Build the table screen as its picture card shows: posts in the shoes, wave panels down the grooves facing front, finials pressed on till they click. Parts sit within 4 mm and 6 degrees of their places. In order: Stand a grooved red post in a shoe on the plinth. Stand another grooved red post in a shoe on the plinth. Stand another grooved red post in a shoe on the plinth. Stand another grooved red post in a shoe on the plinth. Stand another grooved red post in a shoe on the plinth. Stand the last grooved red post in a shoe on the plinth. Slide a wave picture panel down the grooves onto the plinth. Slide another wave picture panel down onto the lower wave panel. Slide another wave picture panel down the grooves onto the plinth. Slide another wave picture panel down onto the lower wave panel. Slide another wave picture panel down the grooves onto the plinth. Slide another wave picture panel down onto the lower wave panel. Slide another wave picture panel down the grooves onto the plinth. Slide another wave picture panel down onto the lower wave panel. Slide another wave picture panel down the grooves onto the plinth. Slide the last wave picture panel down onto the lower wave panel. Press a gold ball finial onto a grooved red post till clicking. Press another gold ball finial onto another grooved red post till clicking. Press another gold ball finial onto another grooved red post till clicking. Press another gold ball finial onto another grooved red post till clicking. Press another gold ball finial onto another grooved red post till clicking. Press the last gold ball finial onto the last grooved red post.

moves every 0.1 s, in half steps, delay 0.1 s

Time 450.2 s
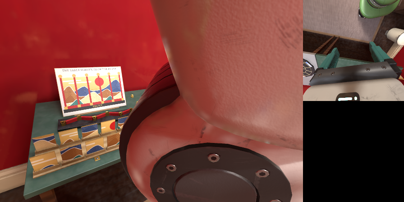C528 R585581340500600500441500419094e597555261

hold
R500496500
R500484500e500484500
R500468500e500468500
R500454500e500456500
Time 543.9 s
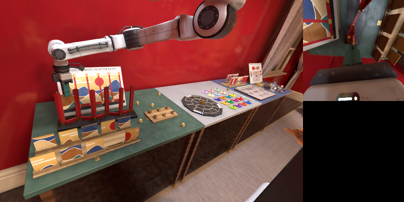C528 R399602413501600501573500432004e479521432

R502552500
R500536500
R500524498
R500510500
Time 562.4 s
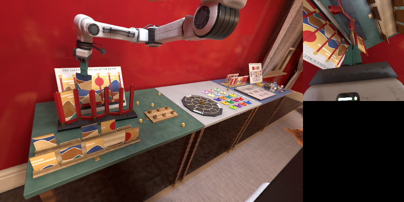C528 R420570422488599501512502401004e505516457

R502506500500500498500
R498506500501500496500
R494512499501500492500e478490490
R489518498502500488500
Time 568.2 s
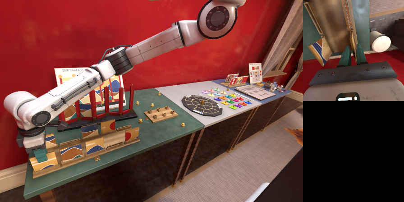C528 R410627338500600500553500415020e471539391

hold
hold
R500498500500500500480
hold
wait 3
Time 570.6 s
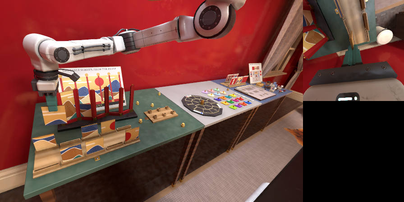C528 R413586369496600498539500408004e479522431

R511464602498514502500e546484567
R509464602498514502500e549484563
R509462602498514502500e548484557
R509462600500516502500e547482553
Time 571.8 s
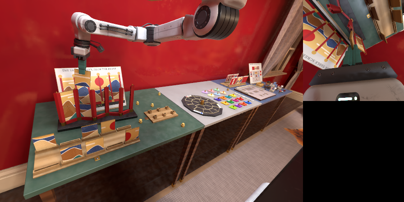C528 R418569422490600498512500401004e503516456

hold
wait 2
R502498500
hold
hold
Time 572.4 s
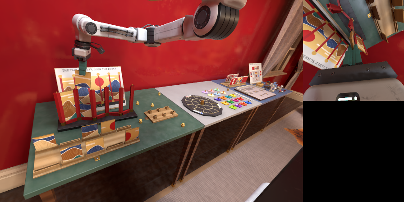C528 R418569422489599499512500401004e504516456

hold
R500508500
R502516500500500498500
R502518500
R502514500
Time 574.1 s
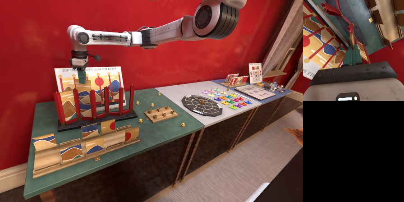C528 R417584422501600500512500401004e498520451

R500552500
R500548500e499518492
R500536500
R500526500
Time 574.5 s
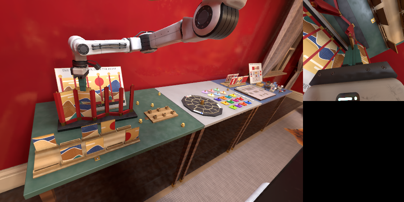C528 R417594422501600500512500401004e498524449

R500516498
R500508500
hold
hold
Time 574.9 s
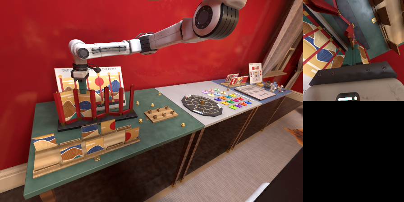C528 R417596422500600500512500401004e498526448

hold
R500500500500500500512
hold
hold
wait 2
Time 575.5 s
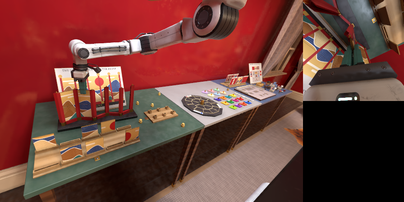C528 R417596422500600500512500401016e498526448

hold
R500498500
R502486500
R502470500
R502444498
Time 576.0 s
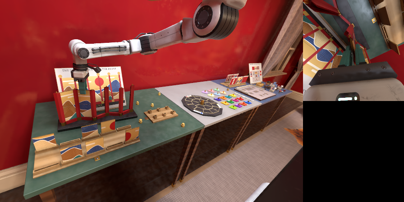C528 R417595422500600500512500401016e498525449

R503426495500498500504
R512434486500496500500e503466516
R520460474500494498500
R522496452500490498500
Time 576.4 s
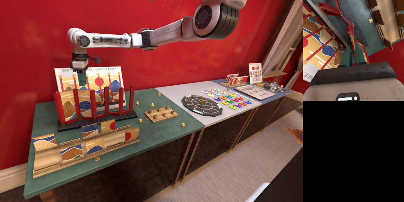C528 R419582420500600500514500401016e499519452

R515522435500486500500
R499540421500484500500
R481548414500484500500
R467552414500484500500e446518444
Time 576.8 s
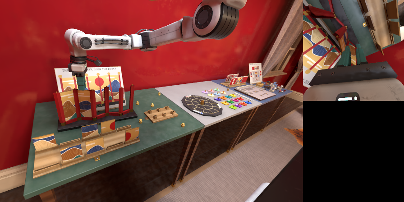C528 R420587406500600500524500403020e494524446

R459552416500482500500e443514437
R454550421500482500500e446516430
R454550419500484502500e449516425
R454550419500484502500
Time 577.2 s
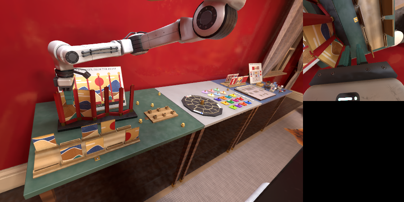C528 R411598388501600500536500407020e482527431

R454550419498484502500
R454550421498484500500
R454548422500484502500
R460548432500486502500
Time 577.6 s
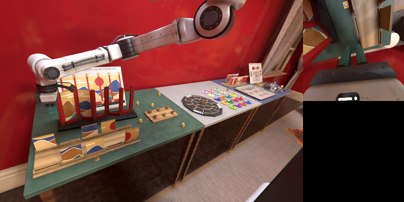C528 R401609371501600500547499412020e472530411

R469546446500490502500
R481548471500494502500
R492548487e497512456
R498542498
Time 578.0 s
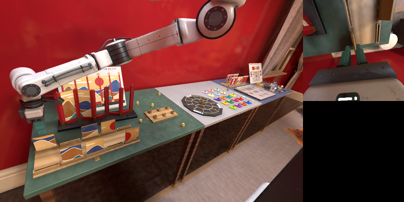C528 R396619362500600500553500415020e469533396

R498530500
R500518502
hold
hold
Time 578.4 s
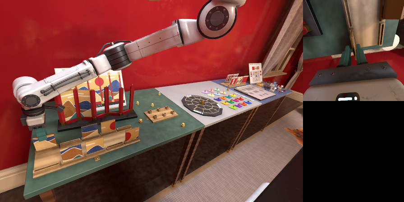C528 R396625361500600500552500415020e469535393

hold
hold
R502498500
R504498499498500498480
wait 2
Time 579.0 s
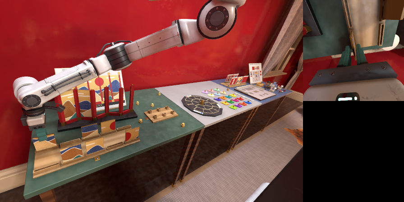C528 R396625362500600499552499415020e470535394

hold
hold
hold
R500496500
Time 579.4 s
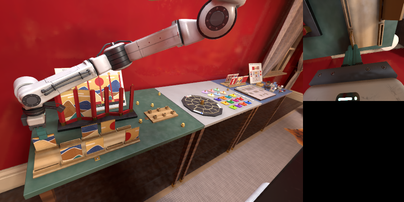C528 R396625362500600499552499415004e470535394

R500484500
R500466502
R502436502
R503410508e493462556
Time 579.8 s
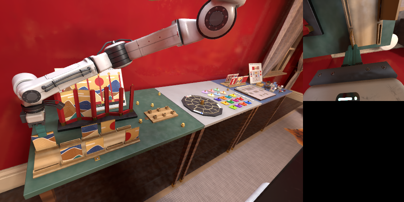C528 R396618362500600499552499415004e469532399

R509394517500498500500e498452571
R517394530500496500500e505452578
R528400546498494500500
R535410561498494500500
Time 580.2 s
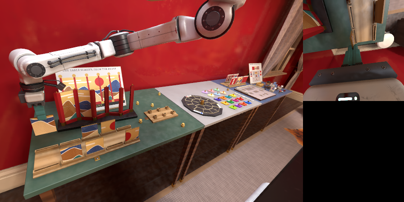C528 R400596368499600499555500416004e471523416

R541424574498492500500
R546436581498492502500e546472594
R551444587498492502500
R551448589498490500500
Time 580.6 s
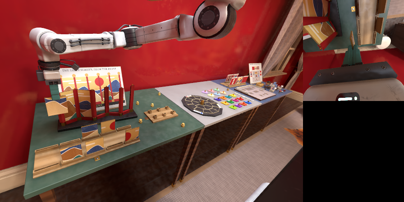C528 R409582384496600498559500419004e481518436

R551450589498490500500
R549448589498490502500
R552446591498490502500e571470571
R551448589498490500500e572468565
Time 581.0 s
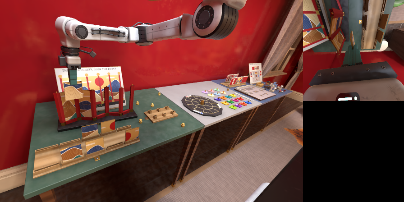C528 R420571403495600496565500424004e495513452

R549448589496490501500e573470559
R549450589496490503500e576474552
R549454589498492502500
R549466583498492502500
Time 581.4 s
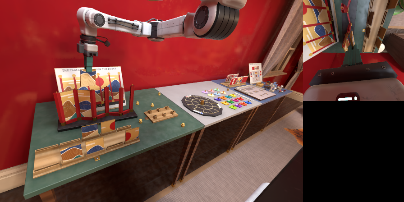C528 R430560422493600494570500429004e512508463

R537500565498492500500
R526534546498494500500
R514546524
R506538509
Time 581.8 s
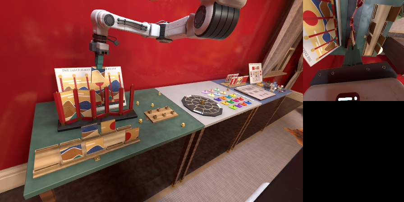C528 R436564432493599492573500432004e522511466

R500522502
hold
hold
hold
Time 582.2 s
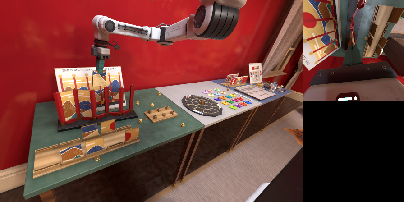C528 R437567432493599492573500432004e522513466

hold
R502506500
R504516499e500502500
R502518500
R502514500
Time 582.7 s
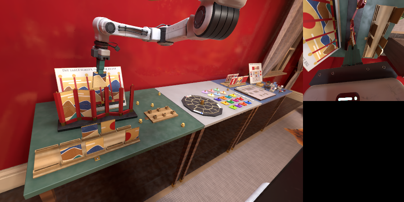C528 R437570432493599492573500432004e522513466

R502510502
R502506502
R502504502
R502504502
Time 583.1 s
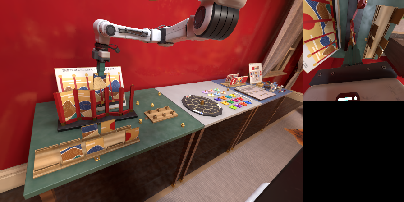C528 R437572433493599492573500432004e523514466

R502506500502500498500
R500508498504500497500
R495512495507500495500
R493518493509500492500
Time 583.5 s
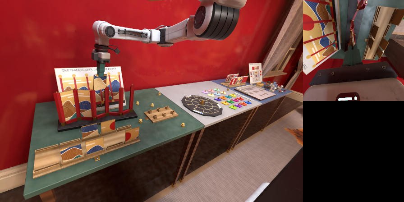C528 R437574432495600495573500432004e521514465

R493530493509500492500
R495540495507500493500
R499550496
R500560498502500500500
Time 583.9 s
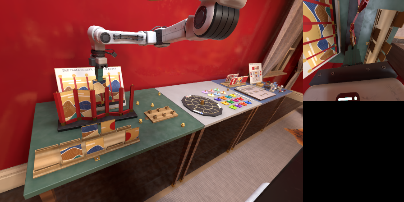C528 R436582431500600499573499432004e516517462

R500570500e498532488
R500576500e498530488
R500576500
R500574500
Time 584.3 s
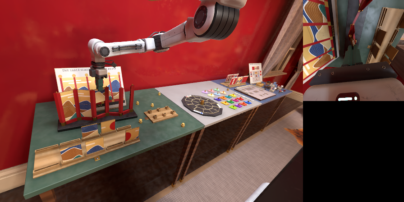C528 R436598431500600500573500432004e516525460

R500562500
R502552498
R502536498
R500524500
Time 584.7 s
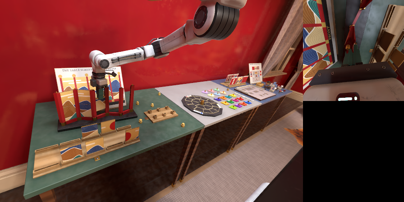C528 R436609431500600500573500432004e516531457

hold
hold
hold
R500500500500500500512
hold
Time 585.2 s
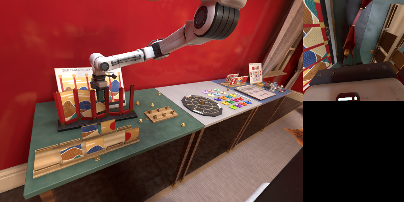C528 R436611431500600500573500432004e516532456

hold
hold
hold
hold
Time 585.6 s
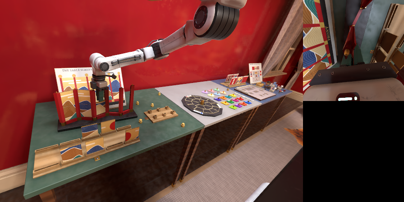C528 R436611431500600500573500432016e516532456

R500496500
R500486500
R500470500
R502444500e496468515
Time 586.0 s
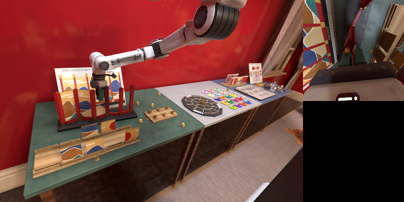C528 R436608431500600500573500432016e516530457

R500420500
R500402500
R502398498
R505400493500502498500e497448517
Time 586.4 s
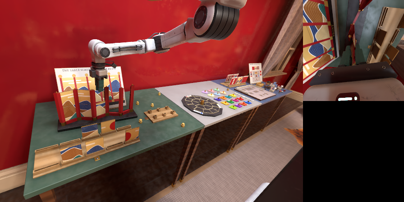C528 R436589431499600500573500432016e516521461

R508410487500504498504e498452514
R516444475500506500500e501476508
R524484461500508500500e507500503
R530526450500512498500e505524495
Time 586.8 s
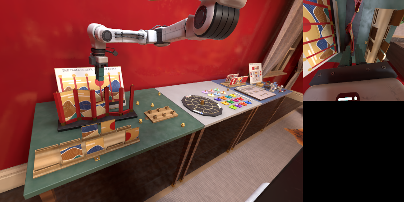C528 R439577426500600500570501429017e517515463

R533558444500514498500e506544489
R535578441500512500500e510556484
R535582443500512500500e511560482
R535582443500512500500e510560478
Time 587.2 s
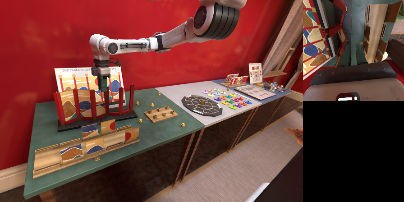C528 R446591414500600500563500422020e518526460

R533584446500514500500e512560476
R533584444500514500500e511560472
R533582446500512500500e511558472
R527576457500508502500
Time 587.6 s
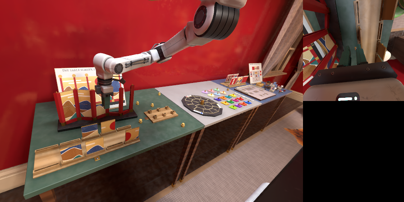C528 R453609402500600500555500417020e520539454

R517570471500506502500
R510562486500504500500
R503552495
R500540500
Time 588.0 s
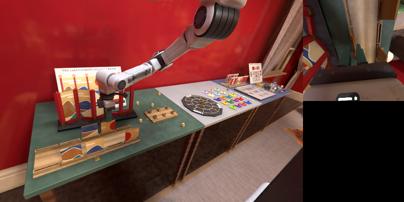C528 R456623399500600500552500415020e522546450

R500532500
R500518500
hold
hold
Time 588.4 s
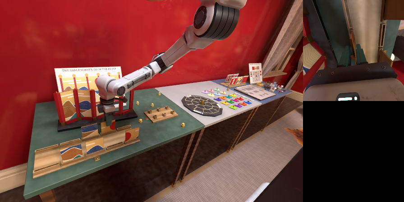C528 R456627399500600500553500415020e522548448

hold
hold
hold
R500498500500500500480
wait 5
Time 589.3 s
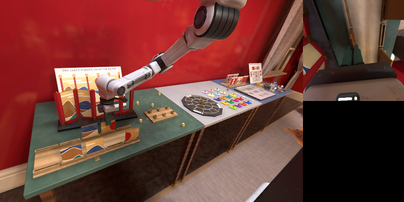C528 R456627399500600500553500415005e522548448

R500498500
R500486500
R500468500
R500442500e495472519
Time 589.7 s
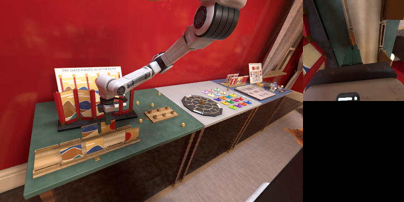C528 R456625399500600500553500415004e522547449

R500418502
R499400504
R495394509498498500500
R489396518498496500500e491448528
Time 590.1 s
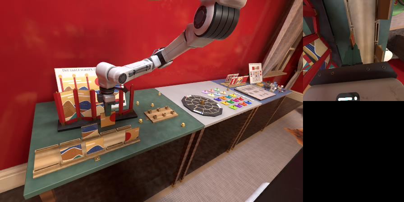C528 R455607399499600500553500415004e521539455

R483400529498492500500e491442530
R473408545498490502500e497442529
R467418558497488505500e503444528
R461428567497484505500
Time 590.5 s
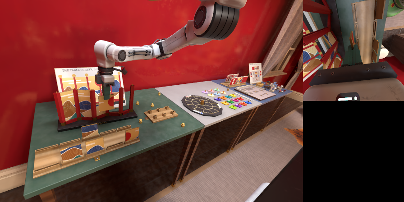C528 R451586407498600499558500418004e521527461

R457436572497482505500
R454442577495482505500
R456446576495484505500
R462456565497486505500
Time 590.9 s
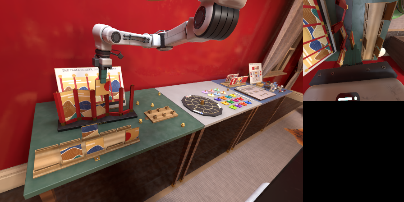C528 R442573423495600495568500427004e522517465

R470468550499488504500
R481488532e496484503
R492506515e498494500
R499510504500498500500
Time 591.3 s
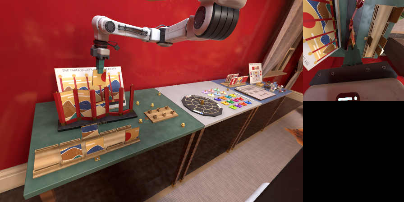C528 R436568432493600493573500431004e521514465

hold
hold
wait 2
R500508500
R502516498
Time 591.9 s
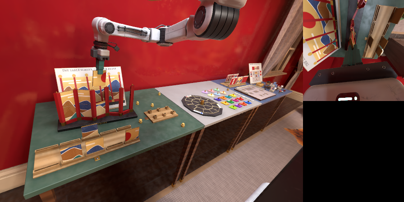C528 R436569432493600493573500432004e521514465

R502518498
R502514500
R500510502
R502506502
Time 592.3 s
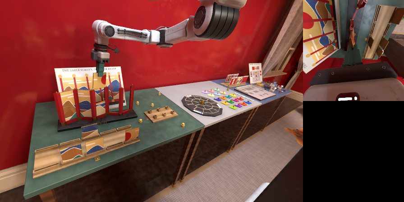C528 R437573432493600493573500432004e522516465

R502504502
R503504504
R500506502
R500508498504502497500
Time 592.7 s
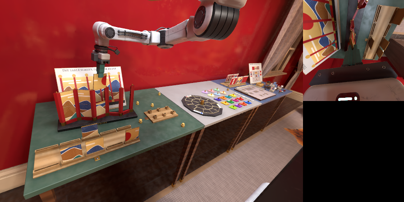C528 R437574433493600493573500432004e522517465

R497512494507500493500
R495518493509500490500
R493530493509500492500
R495540495507500495500
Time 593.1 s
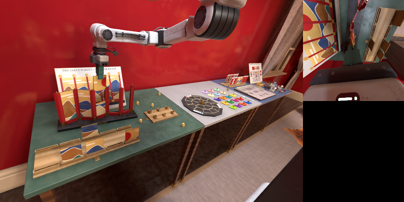C528 R436578431498600497573500432004e517517463

R497548496
R500552498502500500500e494520491
R500552500
R500546500
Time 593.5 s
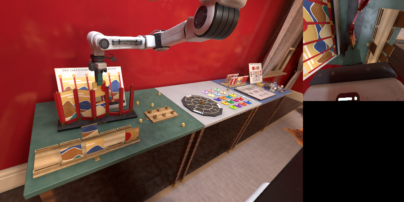C528 R435588431500600500573500432004e516522461

R500538500
R502526500
R502516500
R500508500
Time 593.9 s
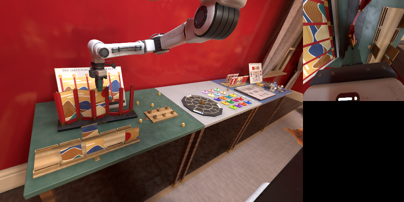C528 R436596431500600500573500432004e516525459

hold
hold
hold
R500500500500500500512
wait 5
